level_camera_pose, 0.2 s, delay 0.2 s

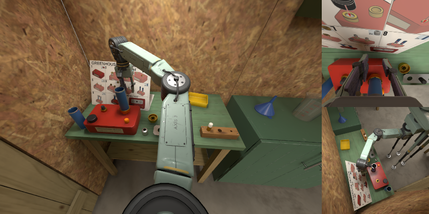R -196 396 589, 0 100 -1, 100 0 -8, 37. Base. Head 5 43. Camera 1354, 0 68 74, 100 0 0
R451599397500600499600500492037 B500500500 E500500

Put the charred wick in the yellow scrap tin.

R430599387500600500600500492037
